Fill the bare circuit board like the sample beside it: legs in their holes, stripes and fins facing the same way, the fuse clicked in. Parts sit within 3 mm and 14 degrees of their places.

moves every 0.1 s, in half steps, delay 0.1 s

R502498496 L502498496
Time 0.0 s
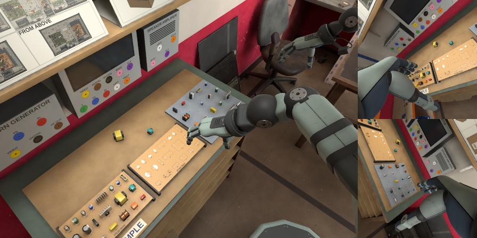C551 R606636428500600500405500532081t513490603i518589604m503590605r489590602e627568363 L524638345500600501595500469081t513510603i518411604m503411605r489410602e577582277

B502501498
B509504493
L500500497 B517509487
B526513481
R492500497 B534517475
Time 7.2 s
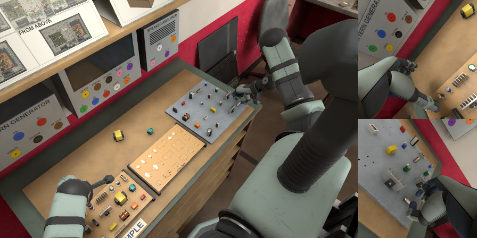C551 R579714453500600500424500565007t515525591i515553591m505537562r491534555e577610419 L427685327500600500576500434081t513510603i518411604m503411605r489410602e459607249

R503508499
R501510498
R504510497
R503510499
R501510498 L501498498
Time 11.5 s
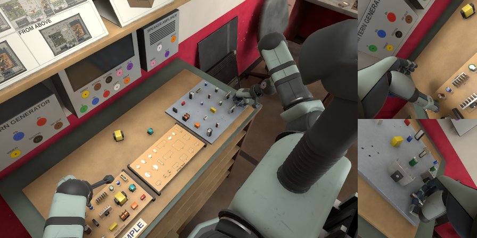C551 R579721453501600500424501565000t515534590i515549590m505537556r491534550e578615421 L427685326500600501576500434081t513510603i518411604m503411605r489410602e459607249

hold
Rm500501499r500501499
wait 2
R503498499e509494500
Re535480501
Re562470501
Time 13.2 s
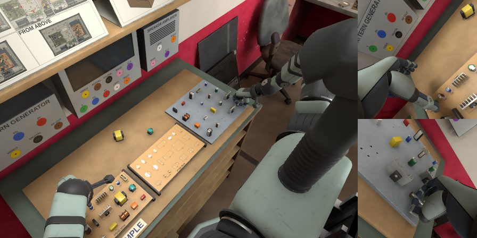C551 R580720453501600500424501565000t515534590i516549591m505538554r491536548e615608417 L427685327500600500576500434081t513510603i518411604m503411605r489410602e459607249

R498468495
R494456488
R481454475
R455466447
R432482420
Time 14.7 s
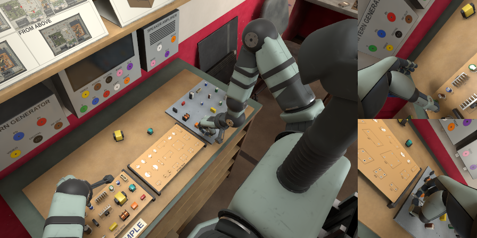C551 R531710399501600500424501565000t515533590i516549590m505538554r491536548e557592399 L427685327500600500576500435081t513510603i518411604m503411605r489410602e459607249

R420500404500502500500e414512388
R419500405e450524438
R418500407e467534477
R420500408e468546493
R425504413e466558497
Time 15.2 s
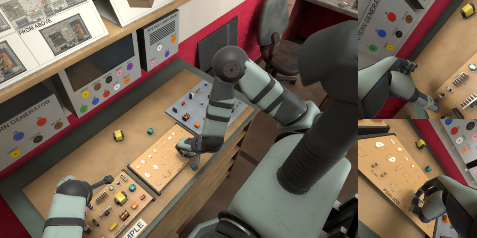C551 R508710373501600500425501566000t515533590i516549590m505538554r491536548e535597375 L427685326500600501576500434081t513510603i518411604m503411605r489410602e459607249

R435508424e468564498
R459520451e474562503
R479526474e481554507
R494516490e491532505
hold
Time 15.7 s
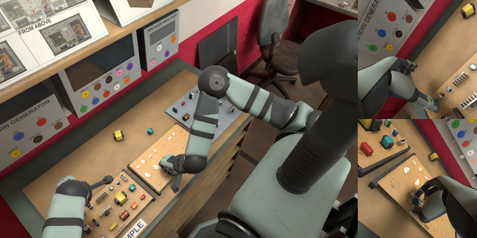C551 R495714359501600500425501566000t515533590i516549590m505538554r491536548e528612375 L427685326500600501576500435081t513510603i518411604m503411605r489410602e459607249

hold
hold
hold
hold
R504500502
R505500504t501503499
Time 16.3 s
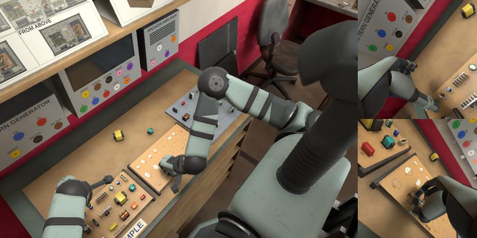C551 R495714359501600500425501566000t515533590i516549590m505538554r491536548e528613375 L427685326500600501576500435081t513510603i518411604m503411605r489410602e459607249

hold
hold
hold
R501502498503504499500
R499506497506510496500
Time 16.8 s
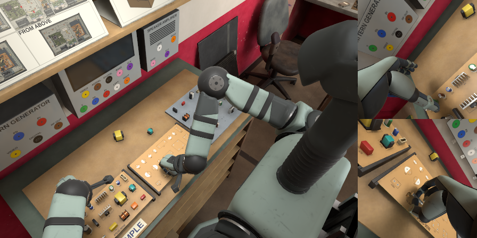C551 R495715359501600501426500567000t515534590i516549590m505538554r491536548e527614374 L427685326500600501576500434081t513510603i518411604m503411605r489410602e459607249

R497508496507510495500
R498506499504506495500
R502504501
R504502502
R504502500
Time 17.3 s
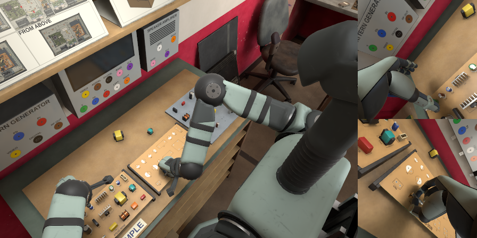C551 R495717359504600504429500571000t515534590i516549590m505538554r491536548e526616371 L427685326500600501576500435081t513510603i518411604m503411605r489410602e459607249

R503502499
hold
R503502499
hold
R503502499
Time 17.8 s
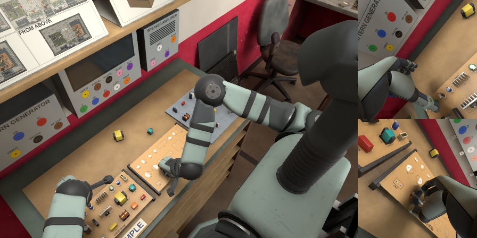C551 R495717359504600504429500570000t515534590i516549590m505538554r491536548e525616371 L427685326500600501576500434081t513510603i518411604m503411605r489410602e459607249

R503498499
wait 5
Rt501501500i500498500
Rt500501500i500499500
Rt500499500i500501500
hold
Rt500499500i500501500
Rt500498500i500501500
Rt500497500i500502500
Rt500498500
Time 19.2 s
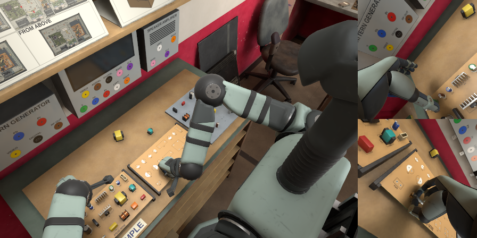C551 R495717359504600504429500570000t515532590i516551591m505538554r491536548e525616371 L427685326500600501576500435081t513510603i518411604m503411605r489410602e459607249

Rt500497500m500500502r500499501
Rt500497500m500499504r500499504
Ri499500500m500499506r500499505
Rt500498501i499500501m500499505r500499505
Rm500500504r500499504
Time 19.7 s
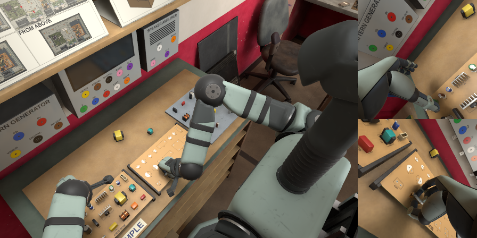C551 R495717359504600504429500570004t515528590i515552591m505537558r491535551e525616371 L427685326500600501576500435081t513510603i518411604m503411605r489410602e459607249

R503494499
R504488502
R502482505m500500501
R502484505
R503490504
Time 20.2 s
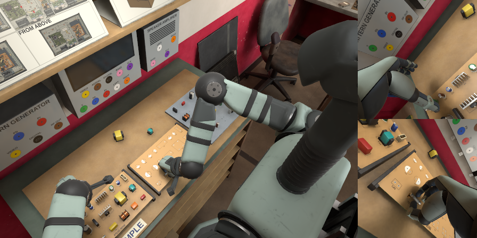C551 R495715359504600504429500570005t515527591i515553592m505536562r491534555e526614371 L427685326500600501576500434081t513510603i518411604m503411605r489410602e459607249

hold
hold
Rt500501500i500499500
Rt500504500i501495500
Rt500504500
Rt500504500i501494500
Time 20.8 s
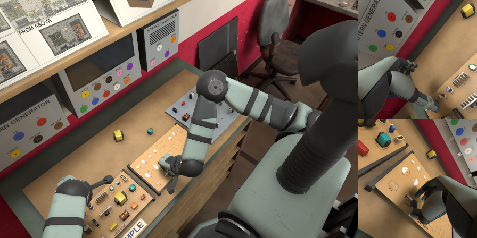C551 R495714360504600504429500570002t515529591i515550592m505536562r491534555e527613372 L427685326500600501576500434081t513510603i518411604m503411605r489410602e459607249

Rt500503500i501495500
R502498501i500495499
Rt500503499i500496499
Rt500504500
Rt500504500
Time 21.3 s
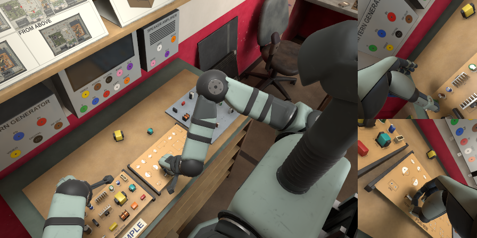C551 R495714360504600504429500570000t515533591i516543592m505536562r491534555e527613372 L427685326500600501576500435081t513510603i518411604m503411605r489410602e459607249

R504500500t500502498i500497498m500500499r500500499
R504502500i501496498m500500498r500500498
R503504499t501502498m500500497
R502504501r500500498
R502504501t500503499m500500498r500501498
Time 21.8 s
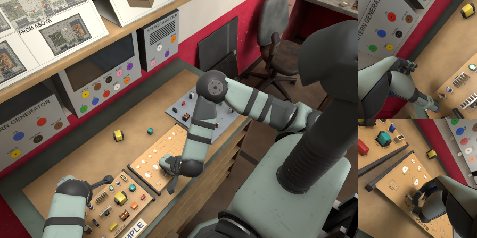C551 R495714360504600504429500570000t515533590i517542591m505536559r491534553e526614372 L427685326500600501576500434081t513510603i518411604m503411605r489410602e459607249

R502506501t500503499m500500498
R503506499t500502499i500498499r500501498
R504508500t500505498i500496498r500500499
Rt501505498m500500501r500500501
R504508500
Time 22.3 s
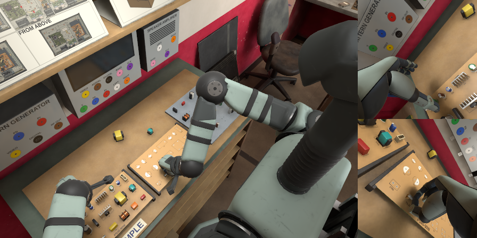C551 R495715360504600504429500570000t514533590i516542590m505536558r491535551e526614372 L427685326500600501576500435081t513510603i518411604m503411605r489410602e459607249

R504510500
R504510502
R504512502
R504514500
R503514499
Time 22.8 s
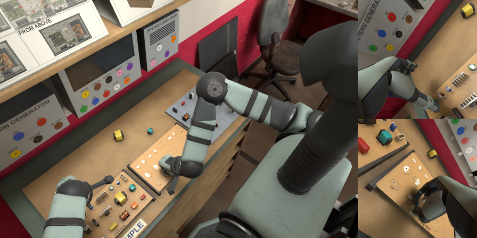C551 R495716360504600504429500570000t515533590i516542590m505536559r491535552e526615372 L427685326500600501576501435081t513510603i518411604m503411605r489410602e459607249

R503516499
hold
R503518499
R503520499
R503522499
R499500502500500500500
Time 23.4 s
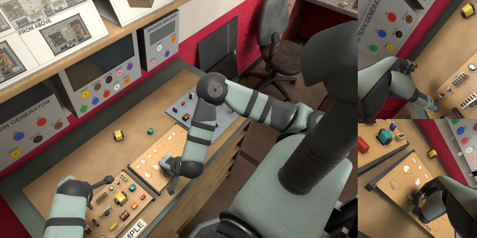C551 R494716360503600504429499570000t515533589i516542589m505536559r491535552e526615372 L427685326500600501576501435081t513510603i518411604m503411605r489410602e459607249

R503500499
hold
hold
Rt501506498i501495498
Rt501507497i501494497r500500499
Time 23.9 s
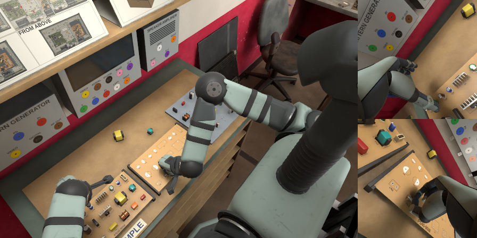C551 R494716360503600504429499570000t515534590i516542590m505536559r491535552e526615371 L427685326500600501576500434081t513510603i518411604m503411605r489410602e459607249

R505504498499500497500m500500499
R505498498t501507496i501493496
R504490497500500500500t501508496i500492496
R503474499501500503500r500500499
R503456499t502509495i502491495
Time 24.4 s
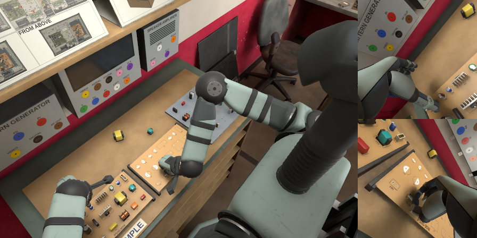C551 R494715360504600504429500571000t514534590i516542591m505536558r491535552e526614371 L427685326500600501576500434081t513510603i518411604m503411605r489410602e459607249

R504450500t502510494i502491494m500501499
R504452502t502511494
R502468501t502512493i502490493r500500499
R503486499m500500499
Rt503513492i503489492
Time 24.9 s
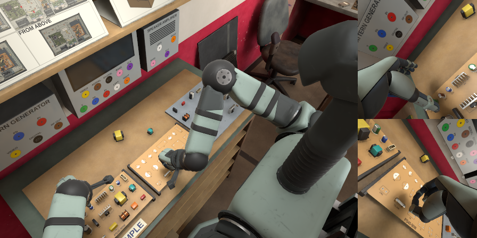C551 R495704360503600504429499571000t514534590i516542591m506537557r491535550e530605372 L427685326500600501576500435081t513510603i518411604m503411605r489410602e459607249

Rt502510494i502491494m500500498r500501498
Rt501506497i501495497m500500498
Rt501504499i501498500m500500499
Rt501495507i498511511m499496510r500499500
Rt499476514i499531515m498511537r500499502
Rt498461512i503543510m499537548r500499505
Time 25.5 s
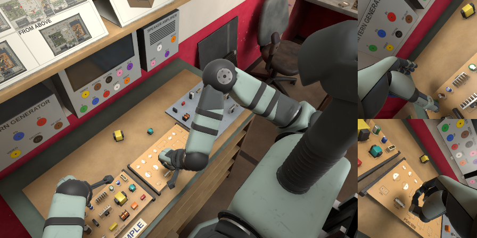C551 R495704360503600504429499571000t514533592i516544595m505536557r491535548e530605372 L427685326500600501576500434081t513510603i518411604m503411605r489410602e459607249

Rt498462505i504533502m500549536r500499506
Rt500477499i504516498
Rt500490498i502506498m501519501r500500503
Rt500496499m501512500
hold
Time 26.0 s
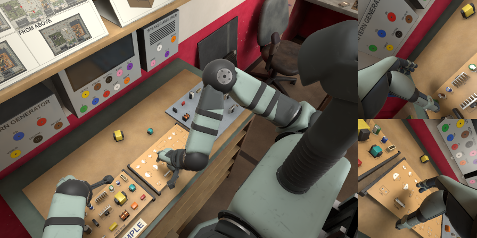C551 R495704360503600504429499571081t513491604i519586605m505582605r491534555e530605372 L427685326500600501576500434081t513510603i518411604m503411605r489410602e459607249

hold
R506500516t500501500i501500500m500499500
R509498536t500504501i500497500m500495500
R513498562499498502500t500507501i500493500m500492500
R515498585t500509501i500492500m500490500e540498584
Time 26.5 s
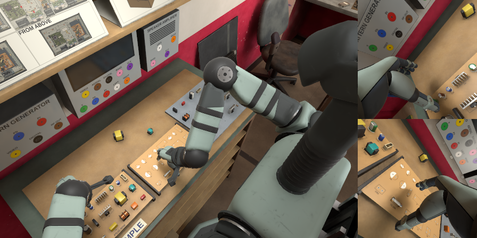C551 R495704365503600504429499570081t513492604i520583606m505586605r491534556e533604379 L427685326500600501576500434081t513510603i518411604m503411605r489410602e459607249

R519500603497498501500t500511501i500493499m500489500e557498598
R523500613497498501500t500511500i500493499m500489500e573498602
R524498620499496502500t500511500i500492500m500489500
R524496620499496502500t500511500i500490500m500489500
R521496621t500511500i500489500m500489500
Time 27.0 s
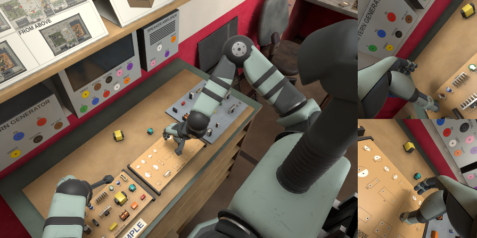C551 R500704391502600503427500569053t513506605i520572605m505571605r491534556e548604400 L427685327500600501576500434081t513510603i518411604m503411605r489410602e459607249

R522498620497498501500t500511500i500490500m500495500
R522498620496496503500t500503500i500495500m500495500
R522498620t500503500i500497500
R522500620t500503499i500497499m500497499
R522504620499496502500t501513497i499493498m500494498r500500498
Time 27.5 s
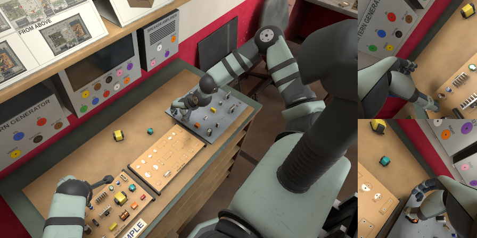C551 R507704427501600501426500567029t513518605i520559606m505560605r491534556e577607418 L427685327500600501576500434081t513510603i518411604m503411605r489410602e459607249

R520512610t500501500i500499500m500499500r500499500e541534522
R516522590t500505499i500498500m500497500r500500499
R512528562t499495501i501503501m500502501r500500501
R507530532
R504518511
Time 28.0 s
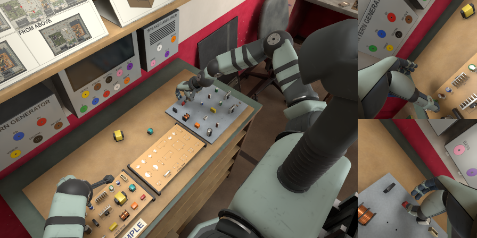C551 R511709451501600500425501566020t513524604i520556605m505556605r491534555e582614421 L427685327500600500576500435081t513510603i518411604m503411605r489410602e459607249

Ri500501500
hold
hold
R501500498
hold
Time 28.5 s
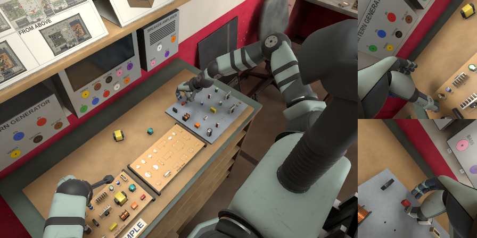C551 R512711452501600500425501566026t512520604i520558605m505558605r491534555e582616422 L427685327500600501576500434081t513510603i518411604m503411605r489410602e459607249

R501504498t500503500i500497500m500496500
R502512501t500505500i500495500m500495500
R502518501498500499500i500495500m500495500
R503520499t500504500i500495500m500495500
R503516499t500503500i500495500m500495500
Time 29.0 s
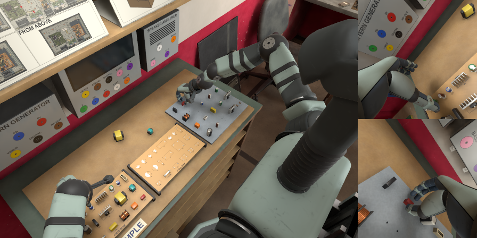C551 R512715452501600499425501566015t512525604i520553605m505552605r491534555e580618422 L427685327500600500576500435081t513510603i518411604m503411605r489410602e459607249

R503510499t500504500i500495500m500495500
R501504498t500504500i500495500m500495500
Rt500504500i500494500m500495500
Rt500499500i500494500
Rt500503499i499498499m500498499
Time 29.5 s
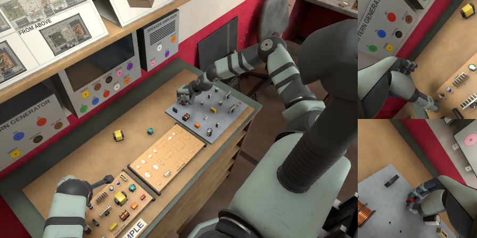C551 R511717452501600499425501566007t512528605i521547606m505546606r491534555e580619422 L427685326500600501576500434081t513510603i518411604m503411605r489410602e459607249

R503492499t501508497i499498498m500497498r500500499
R503478499t501513496i498497498m500496497r500500497
R505462489t501513496i499496498
R509456471t501511497i499495498m499495497
R515460441502500501500i499494498r500500498
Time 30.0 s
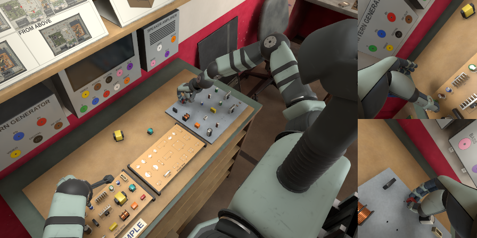C551 R512711451501600499425501566005t513529604i520547605m506547605r491534553e581616422 L427685327500600500576500434081t513510603i518411604m503411605r489410602e459607249

R523470411m499494497r500500498e522474495
R529482390r500500498
R530492379502500501500
R530498374r500500498
R530500373499500502500
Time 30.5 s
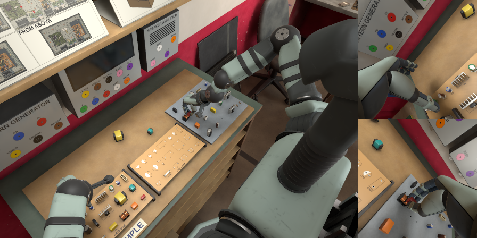C551 R518706424500600501425499566005t512529604i520546605m505546605r491534550e586608420 L427685326500600500576500435081t513510603i518411604m503411605r489410602e459607249

R531504381499500502500
R527510393r500501498
R523518416500500500500e406504466
R515524445e423518472
R508520470e451518483
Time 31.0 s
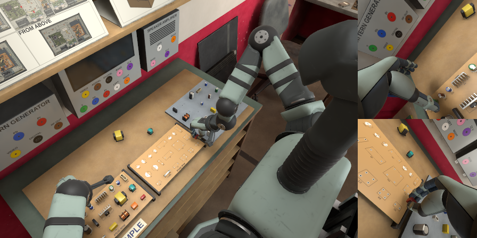C551 R524708397498600502425498566005t512529604i520546605m505546605r491535548e567605413 L427685326500600501576500435081t513510603i518411604m503411605r489410602e459607249

R505510489m500495498r500501499
R504502497
hold
hold
hold
hold
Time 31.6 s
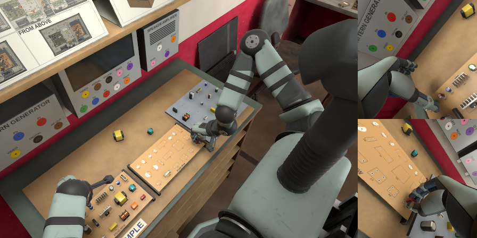C551 R524710394498600501425498566005t512529604i520546605m506546605r491536547e560607411 L427685326500600501576500434081t513510603i518411604m503411605r489410602e459607249

R502502501
R502506501500498500500
R503508499
R503506499
R503504499
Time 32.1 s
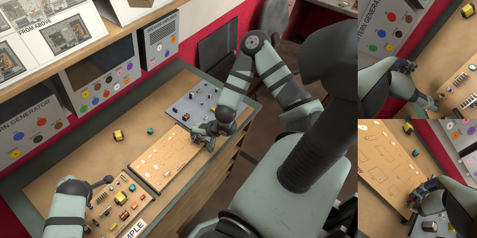C551 R524712394499600501424498565005t512529604i520546605m506546605r491536547e561608412 L427685326500600501576500435081t513510603i518411604m503411605r489410602e459607249

R501504498
R500502500
hold
R503500499
R504500497
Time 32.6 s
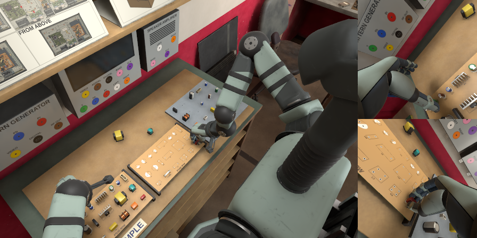C551 R524712394499600501424498565005t512529604i520546605m506546605r491536547e560609412 L427685326500600501576500434081t513510603i518411604m503411605r489410602e459607249

hold
R504500500
R504502502
R502504501
R501504498
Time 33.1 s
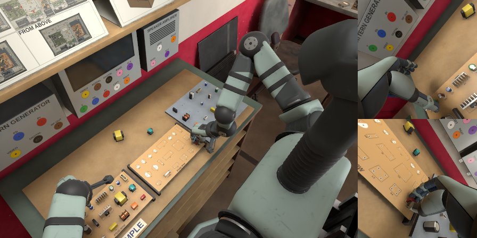C551 R524713394499600501424498565005t512529604i520546605m506546605r491536547e560609412 L427685326500600501576500434081t513510603i518411604m503411605r489410602e459607249

R501504498
hold
hold
R503500499
hold
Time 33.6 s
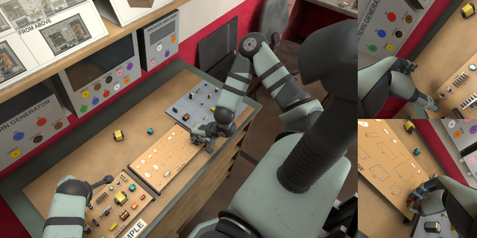C551 R524714394499600501424498565005t512529604i520546605m506546605r491536547e560610412 L427685326500600501576500434081t513510603i518411604m503411605r489410602e459607249

Rt501508498i499496499m499496498
R503498499t500503499i500499499m500499499
Rt500499500i500501500m500501500
R503498499
Rt500499500i500501500m500501500
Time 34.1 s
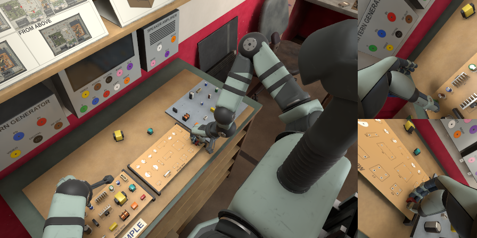C551 R524714394499600501424498565007t512528604i520548606m506548605r491536547e560610412 L427685326500600501576500435081t513510603i518411604m503411605r489410602e459607249

Ri500501500m500501500
Rt500497500i500503500m500503500
R501498498t500494500i500508500m500508500r500499503
Rt500491500i500511500m500511500r500498505
R503496499r500498505
